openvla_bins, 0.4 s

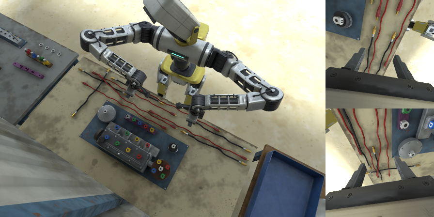R -181 -100 1100, -32 21 92, -44 83 -34, 70. L 161 55 1035, 2 40 92, 44 -83 35, 70. Base. Camera 1176, 1 -38 -92

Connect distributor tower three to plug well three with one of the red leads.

135 130 128 133 115 133 140 185 156 111 114 155 120 140 128 128 128
